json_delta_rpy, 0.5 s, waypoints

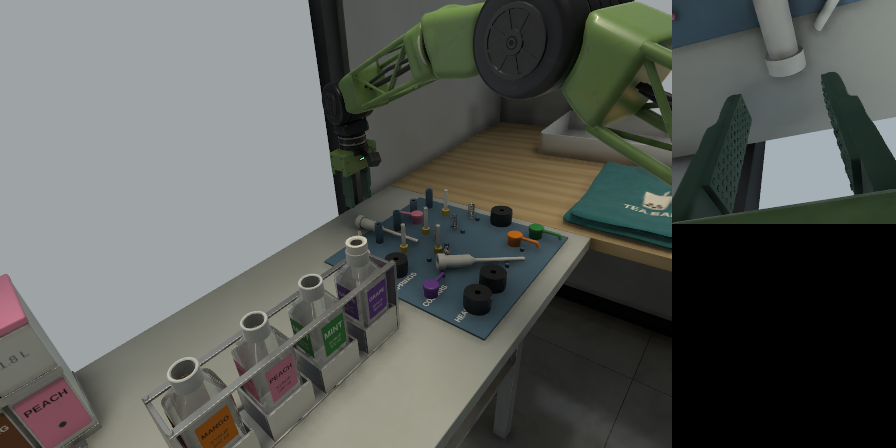R 1130 82 70, 0 0 -100, -33 94 0, 50. Base. Camera 354 475 500, 81 -34 -49, -45 -89 -13

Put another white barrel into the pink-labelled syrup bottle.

{"arm": {"position": {"x": -2.1, "y": 2.4, "z": -68.6}, "rotation": {"roll": 0.0, "pitch": 0.0, "yaw": -0.5}}}
